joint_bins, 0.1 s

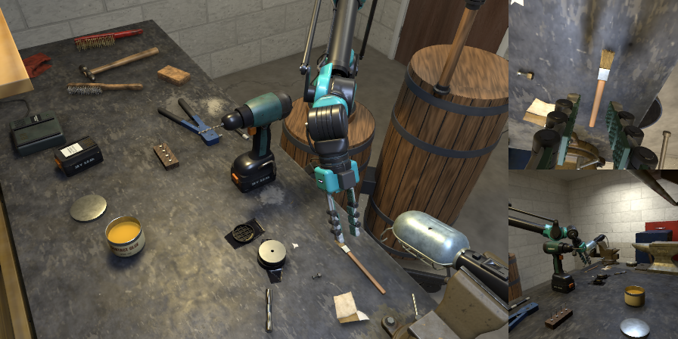R joints -90 29 109 20 67 -43, 124 747 75, -32 38 -87, -77 -64 0, 30. Camera 197 1371 829, 16 -70 -69, -97 -23 1

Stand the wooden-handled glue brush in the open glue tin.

128 129 129 130 129 124 65
